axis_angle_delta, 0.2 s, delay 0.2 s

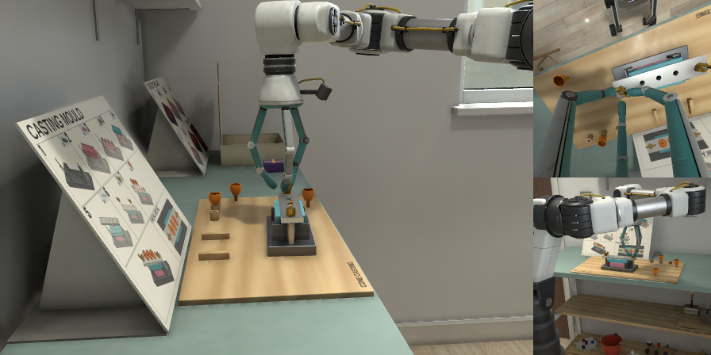R 516 -166 94, -1 0 -100, 68 73 -1, 21, tips 0 -17 200, 13 9 199, -15 9 200. Base. Camera 473 851 334, 7 -97 -22, -100 -7 -2

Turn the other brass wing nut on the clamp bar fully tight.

position: 0.2 0.3 0.6; rotation: 0.00 -0.02 1.00 23.9; gripper: 2.3; thumb: 0.0 -0.3 0.1; index: -2.7 0.0 -1.0; middle: -0.1 0.0 0.0
base: 0.0 0.0 0.0
